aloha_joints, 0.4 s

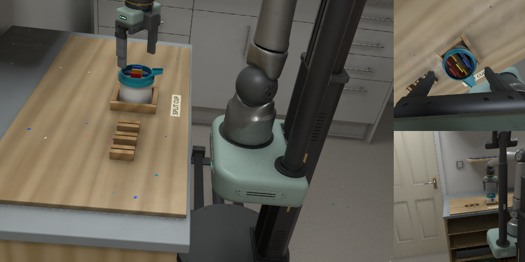R joints -35 -9 -16 115 -3 74 51, 362 96 141, 0 0 -100, -52 -86 0, 104. Torso joints 336. Camera 267 1041 569, -6 -83 -55, -99 0 12
[-0.607, -0.158, -0.281, 2.003, -0.046, 1.291, 0.884, 0.94, 0.336]

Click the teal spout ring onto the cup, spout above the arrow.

[-0.601, -0.171, -0.267, 1.885, -0.046, 1.424, 0.885, 0.94, 0.336]
